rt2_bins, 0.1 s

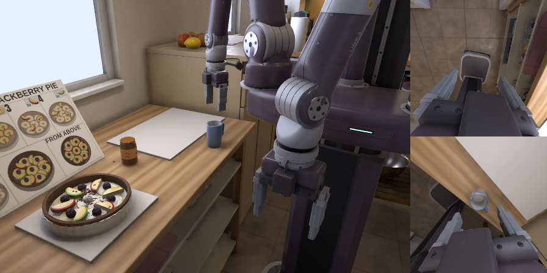R -62 -428 169, 0 0 -100, -45 -89 0, 82. L 349 2 143, 0 0 -100, 0 -100 0, 94. Base. Camera 781 128 502, -74 -53 -42, -58 81 0

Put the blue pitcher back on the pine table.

1 128 128 128 128 128 128 32 128 128 128 128 128 128 0 128 128 128
